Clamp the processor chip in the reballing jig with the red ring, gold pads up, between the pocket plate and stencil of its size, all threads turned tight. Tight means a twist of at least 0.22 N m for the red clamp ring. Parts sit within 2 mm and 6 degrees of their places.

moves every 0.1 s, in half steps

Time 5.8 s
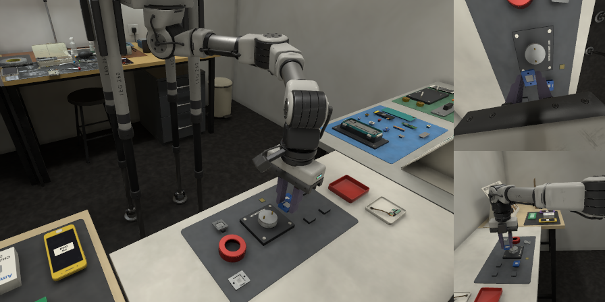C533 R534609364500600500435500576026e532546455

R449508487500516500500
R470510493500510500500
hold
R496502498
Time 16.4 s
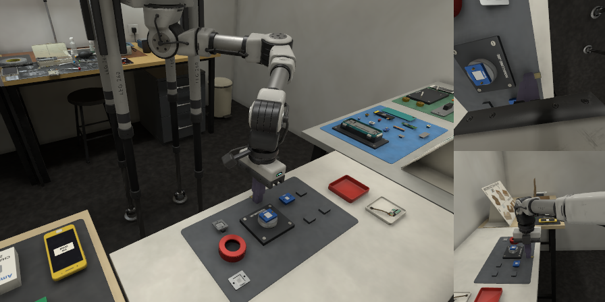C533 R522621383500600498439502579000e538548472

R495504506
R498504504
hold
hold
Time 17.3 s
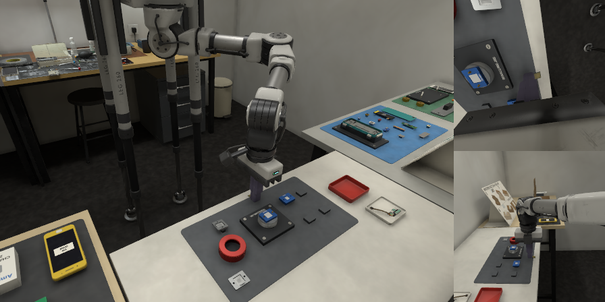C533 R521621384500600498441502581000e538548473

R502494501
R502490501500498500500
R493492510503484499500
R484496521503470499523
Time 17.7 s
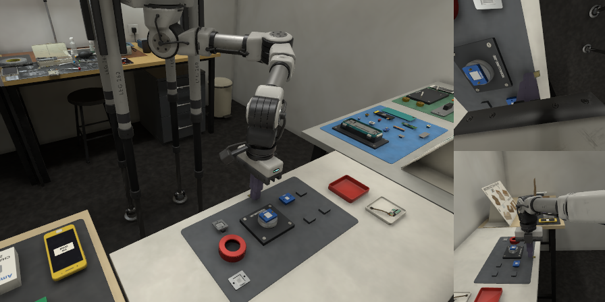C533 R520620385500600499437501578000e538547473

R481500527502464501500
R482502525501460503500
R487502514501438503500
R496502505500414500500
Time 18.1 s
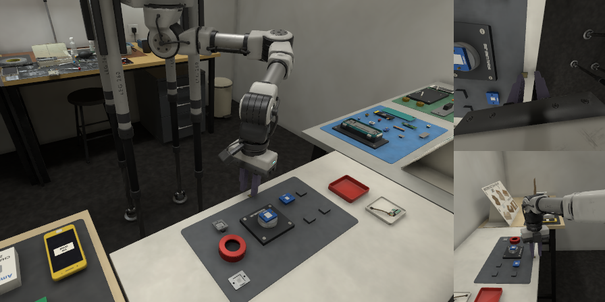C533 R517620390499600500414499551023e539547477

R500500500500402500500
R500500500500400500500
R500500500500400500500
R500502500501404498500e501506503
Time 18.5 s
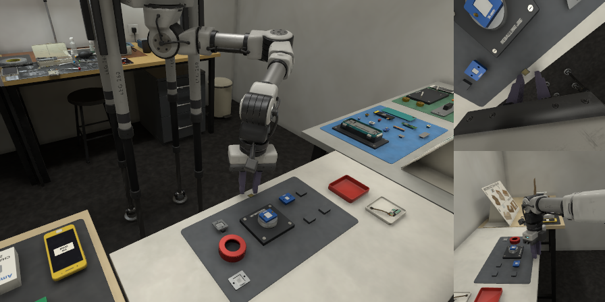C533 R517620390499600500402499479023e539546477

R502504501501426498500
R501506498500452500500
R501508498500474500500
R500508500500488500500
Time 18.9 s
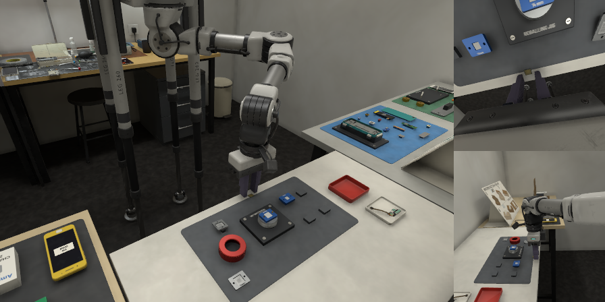C533 R517621390499600500419499442023e539548476

R499506502
hold
hold
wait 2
R499502497
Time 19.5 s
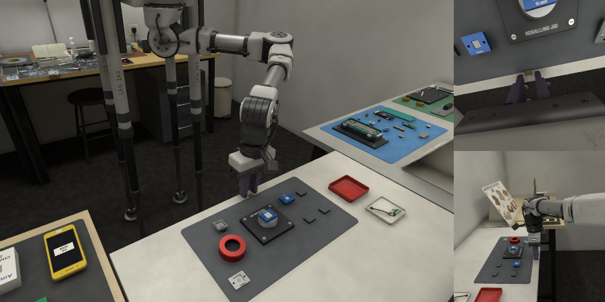C533 R517622390499600500420499440023e539548477

R500500496
hold
R501502498500500500489
hold
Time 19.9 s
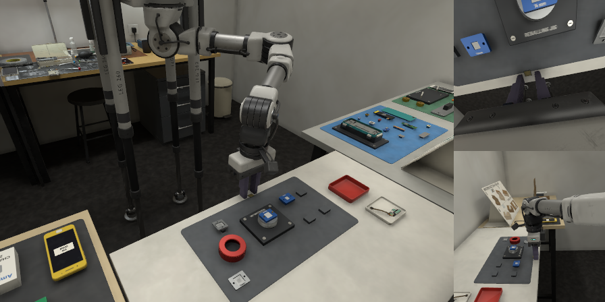C533 R517622389499600500420499440023e539548476

hold
hold
R500498500
R501490498
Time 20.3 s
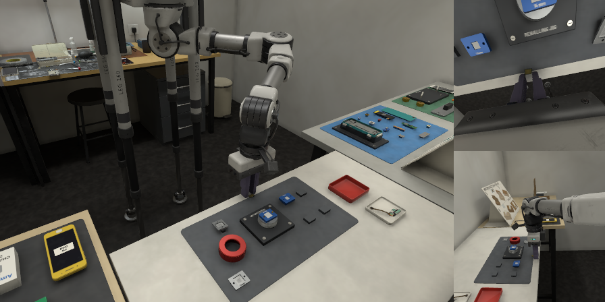C533 R517621389499600500420499440014e539548476

R502476496500506500500
R505458489500540500500
R510448478500576500500
R517458462500592500500
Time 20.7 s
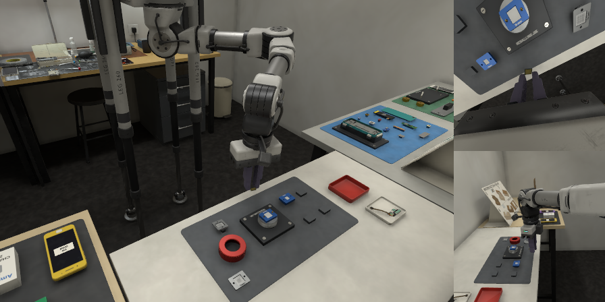C533 R518612386499600500403499475014e539544474

R524472447500596500500
R527486440502598501500
R528496438500598500500
R528502438500596500500
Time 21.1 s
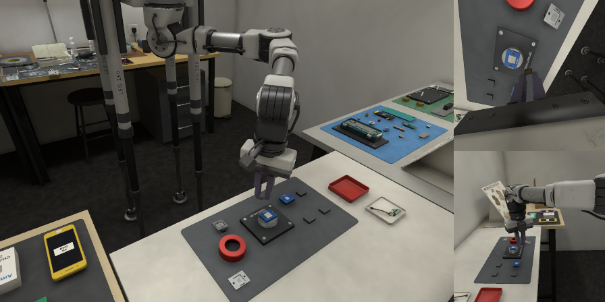C533 R524610373500600501411499546014e535543464

R528504443500590500500
R522508457498568499500
R512510475498542499500
R505506489500520500500
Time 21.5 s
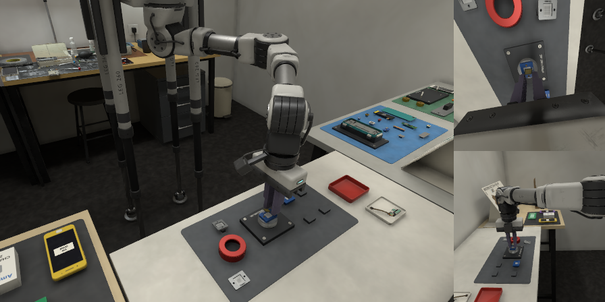C533 R528611364500600500440500580014e532545455

R502502496500506500500
hold
hold
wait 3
R502500501505496494500
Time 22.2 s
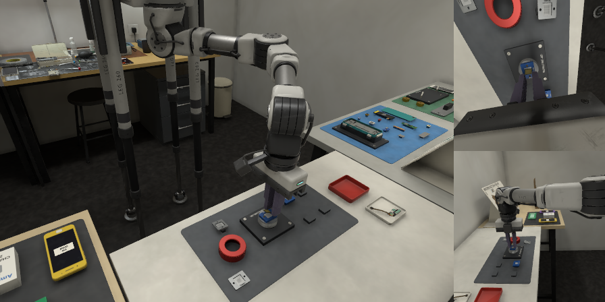C533 R528612364500600500440500580014e532545454

R501500503512490488500
R499500502516486483500
R501500503520484481500
R501500503521482479500
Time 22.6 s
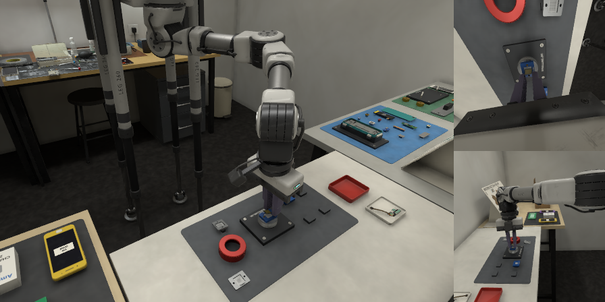C533 R528612365511599512433498574014e528543447

R501498503521482479500
R501498503521482479500
R501498503520482481500
R499500502516486483500
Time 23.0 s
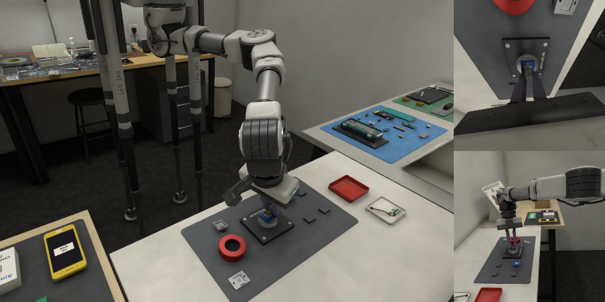C533 R529612365523593530423499564014e520541437

R499500502513490486500
hold
hold
R500500500
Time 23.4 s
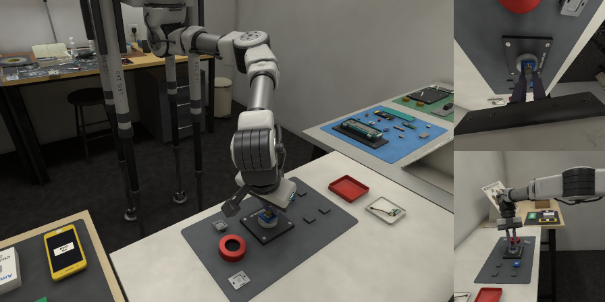C533 R529612366527589536420500560014e517542434

hold
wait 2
R502504501
R501506503
R501506503
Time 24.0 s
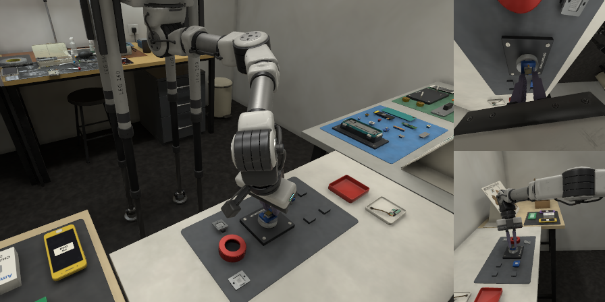C533 R529613366527589536420500560014e517542434

R500504500
hold
hold
hold
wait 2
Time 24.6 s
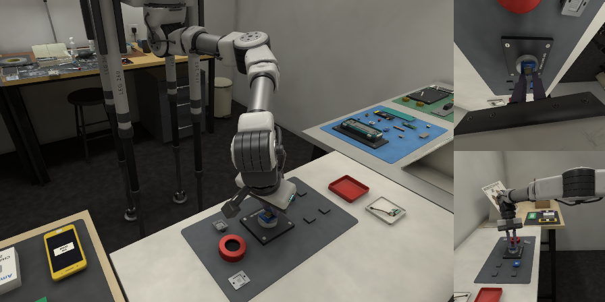C533 R529613366527589536420500560013e517542434

R501500498500506500500
R501500498500512500500
R501500498500510500500
hold
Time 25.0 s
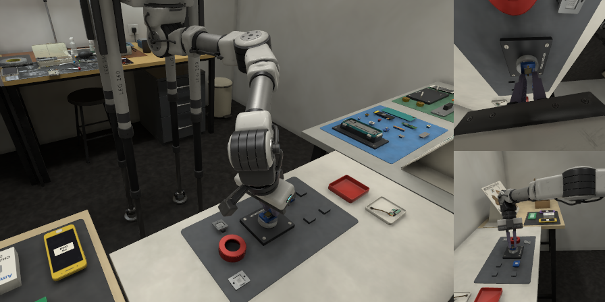C533 R529613365529589534424500565013e518542434

hold
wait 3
R501500503500500500504
hold
hold
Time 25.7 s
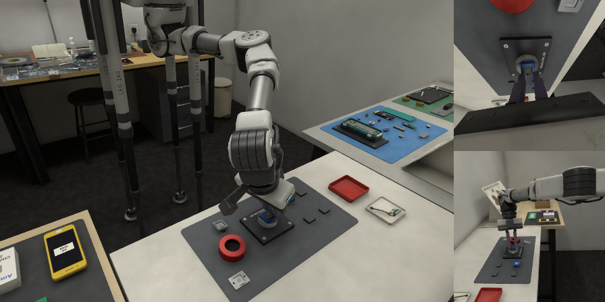C533 R529613366529589534424500565017e518542434

hold
hold
R500494500
R500488500
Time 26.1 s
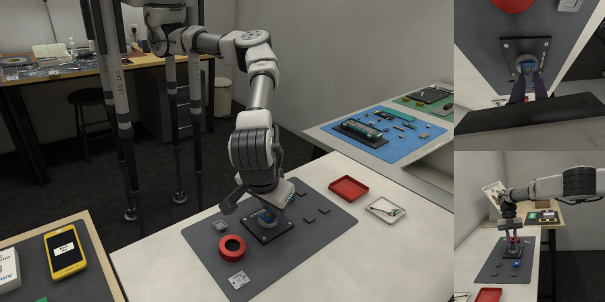C533 R529612366529589534424500565017e518541434

R500490500
hold
hold
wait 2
R487494499493486506517
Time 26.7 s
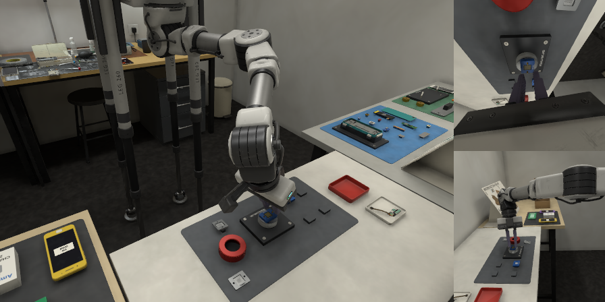C533 R529611366529589534424500565017e518541435

R470490497484468510500
R443496494469444515500
R424504489457424518500e542518557
R416508486448414513500e549524566
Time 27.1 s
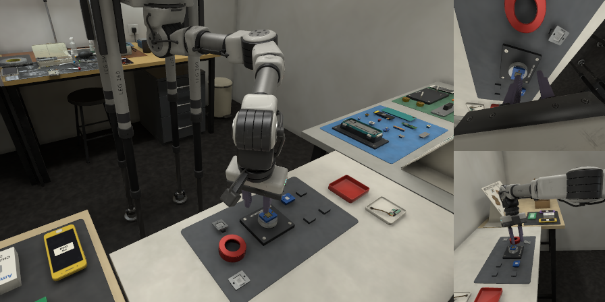C533 R518610365508597521405502530034e524542442

R420510483447412506500e546518574
R426516484446416497500e534512560
R438524487451422491500e524516544
R457526489462440491500e511510520
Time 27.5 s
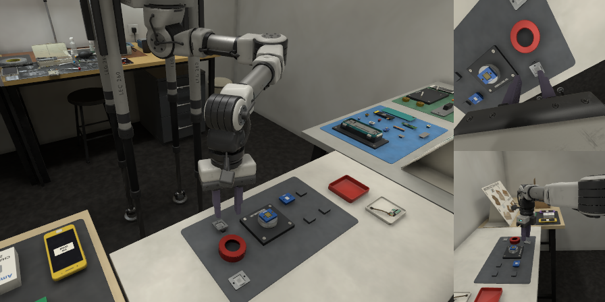C533 R502613362506599486405501467034e531546454

R479528493477462494500
R495520498489480495500
hold
hold
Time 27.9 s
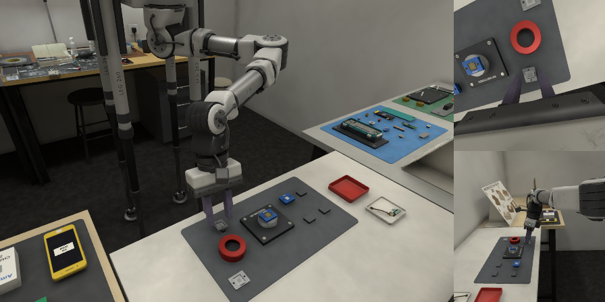C533 R499617361513596477413500450034e532547455

R500500500
hold
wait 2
R499508497499500502500
R499514497498500504500
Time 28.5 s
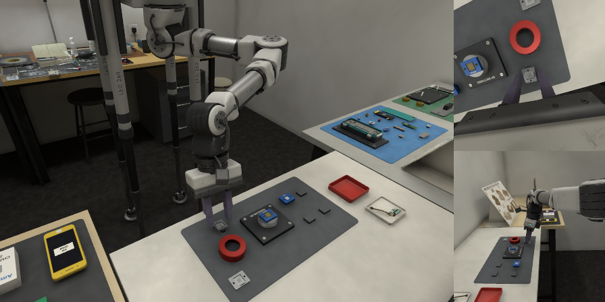C533 R499618360512596476413499450034e532547455

R501514498
R501510498
R501508498
hold
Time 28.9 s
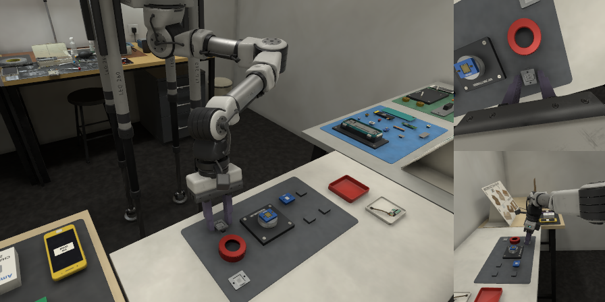C533 R499620360512596476413498450034e532549455

R500502500
R500500500502500501488
hold
hold
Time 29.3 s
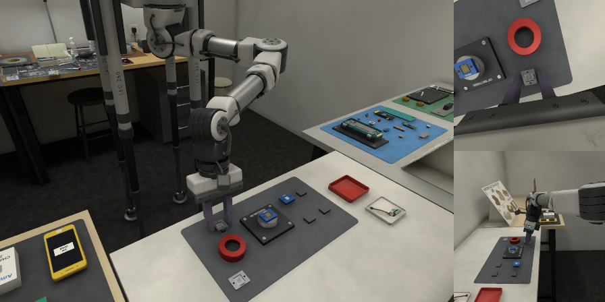C533 R499620360511597477413498450033e532549454

hold
hold
hold
R500500500498500499495
hold
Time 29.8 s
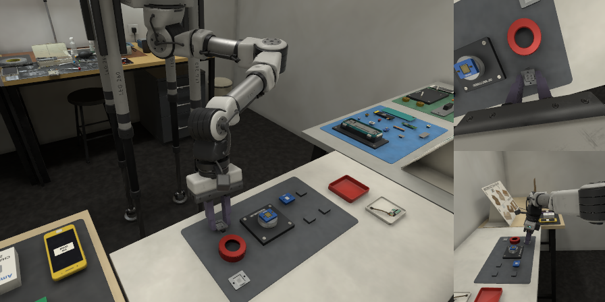C533 R499620360512596476413498451026e532549455

hold
R502488501502498501500
R504474500502490501500
R516458503505456504500
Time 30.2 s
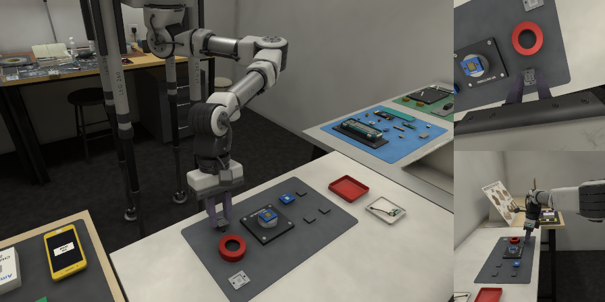C533 R500616360512597478417498444026e532548454

R530452507509418509500
R544462509510402511500
R556478508508400512500
R562490509505400513500
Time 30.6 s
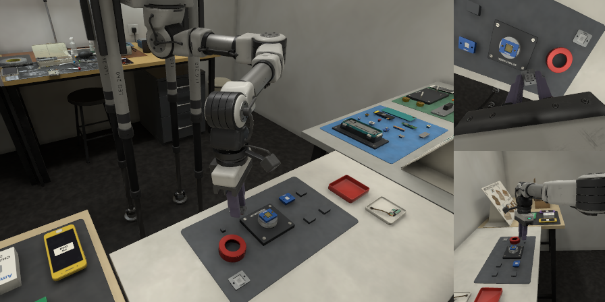C533 R511609362513599495476498403026e530545451

R562498509502400514500
R561502506500400515500
R559506505496404514500
R545508503496428509500
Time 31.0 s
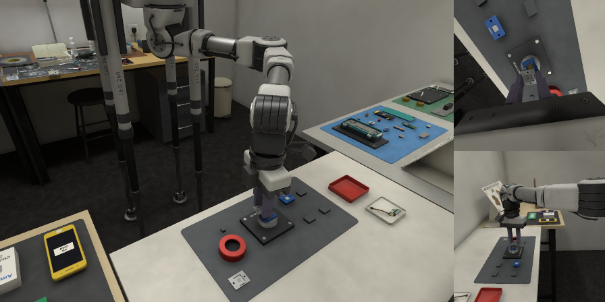C533 R524610363502600501547500412026e530547452

R530510501498454505500
R515508500497476503500
hold
R500500500500500500500
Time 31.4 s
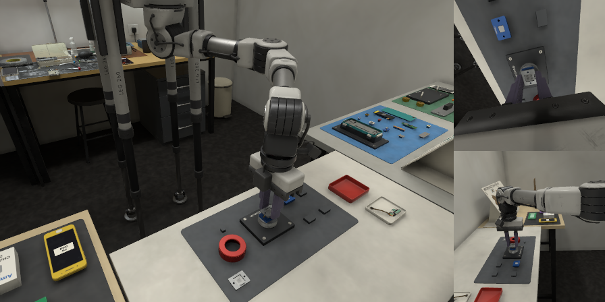C533 R526611363500600499560500420026e531549454

hold
hold
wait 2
R498502499502500501500
R498506499503498503500
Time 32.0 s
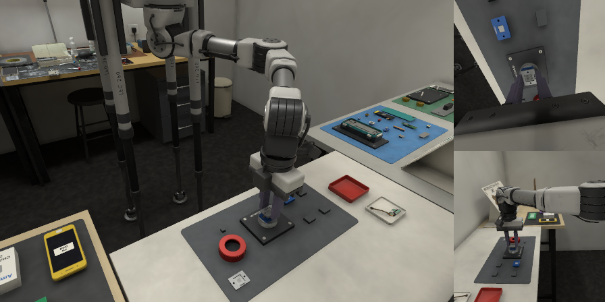C533 R526612363500600500560500420026e531549453

R498508499504498506500
R500508500
R500508500
R500506500
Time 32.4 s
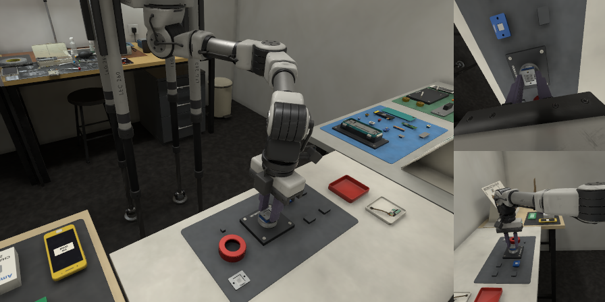C533 R526613363497600502560503420026e530550452

R500506500
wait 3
R500500500
hold
hold
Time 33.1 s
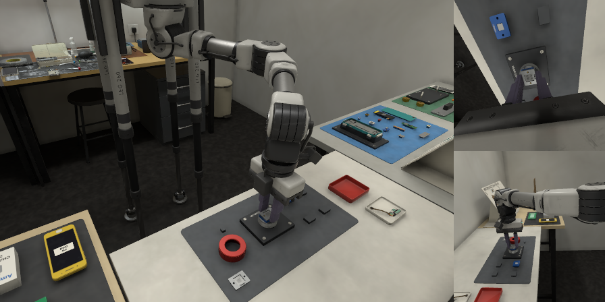C533 R526613363497600502560503420026e530550452

hold
R500500500500500500510
R500500500500500500506
hold
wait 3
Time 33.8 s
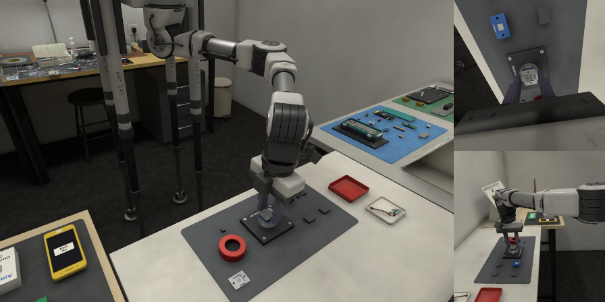C533 R526613363497600502560503420032e530550452

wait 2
R498498499
R497492497
R488486488498498499500
R471484471498492499500
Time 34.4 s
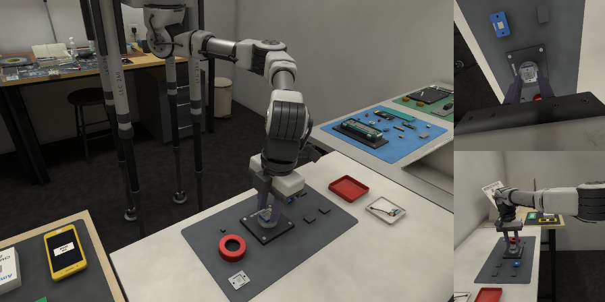C533 R525612362497600501561503421032e530549451

R453488454499488497500
R439496441499484497500
R436504438499484497500
R443510443499486497500
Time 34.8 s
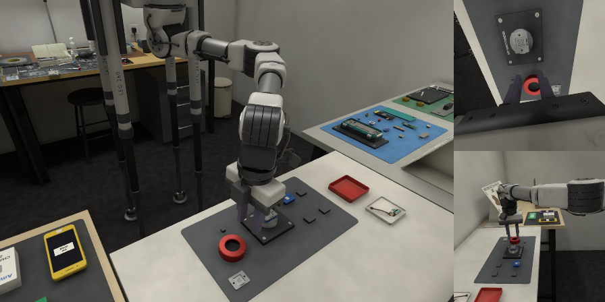C533 R513611350499600501569502428032e523548440

R456514456497488497535
R474514475499492497500
R487512490
R495508496
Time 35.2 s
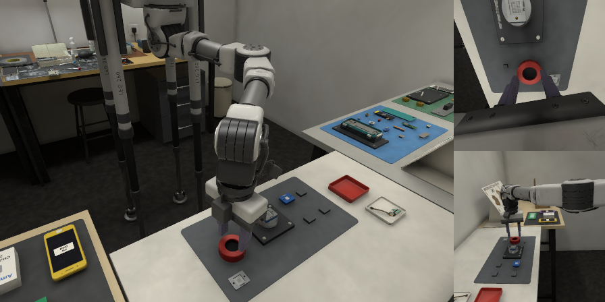C533 R506614344500600501573500432052e517550433

hold
hold
hold
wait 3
R502510501
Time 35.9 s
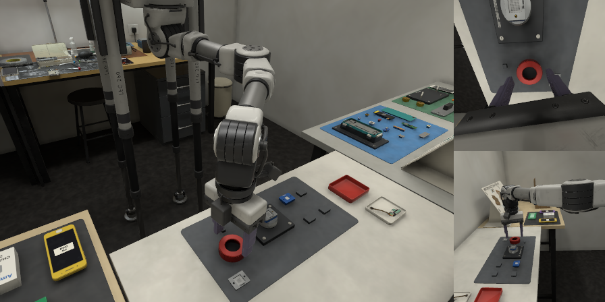C533 R506614344500600500573500432067e517550433

R504522502
R502524501
R500518500
R500512500
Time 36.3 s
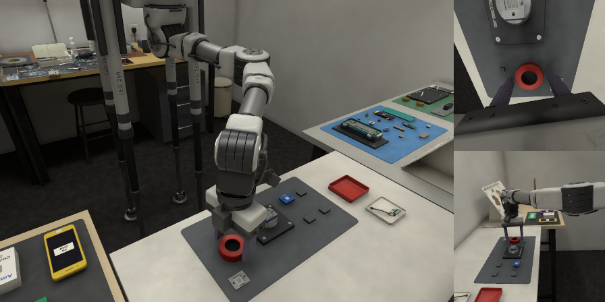C533 R506619344500600500573500432067e517552433

R500508500
R500504500
hold
R500500500500500500480
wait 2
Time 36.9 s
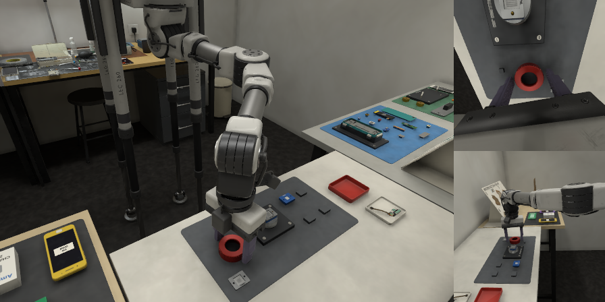C533 R506619344500600500573500432067e517552433

hold
hold
hold
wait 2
R502488501
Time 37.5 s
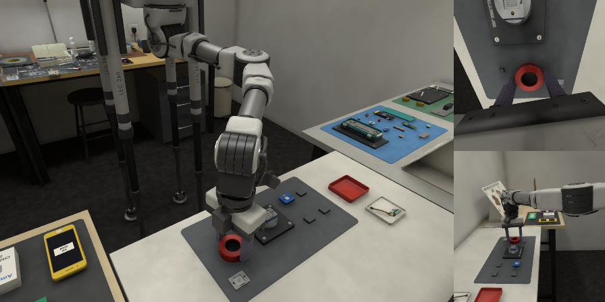C533 R506619344500600500573500432055e517552433

R503474503500498500500
R511456514500488500500
R525444527500476500500
R549456547500468500500
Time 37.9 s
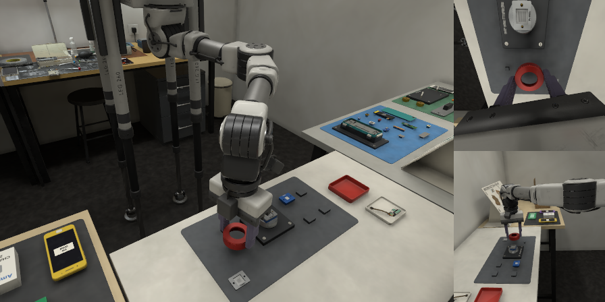C533 R509611347500600500579500439055e520548437

R568478564500464500500
R569494567500466500500
R557502557500470500500
R540510538500480500500
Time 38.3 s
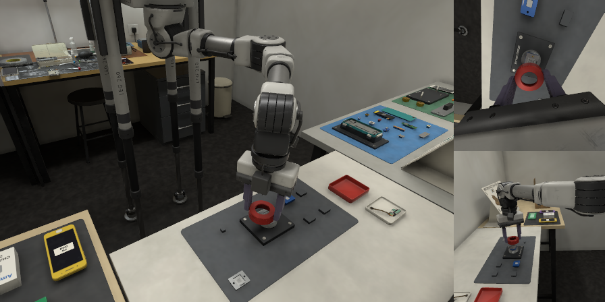C533 R523608360500600500592500461055e529546450

R523512522500488500500
R508508510
hold
hold
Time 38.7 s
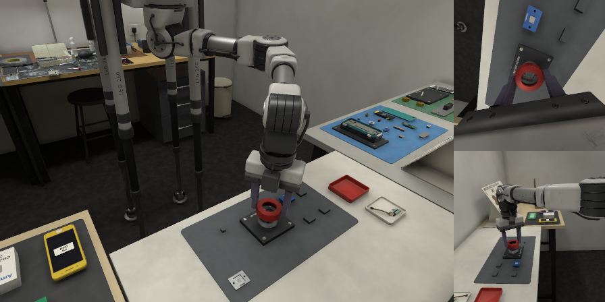C533 R526610363500600500594500466055e531547453

hold
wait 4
R500504500
R500508500
R500510500
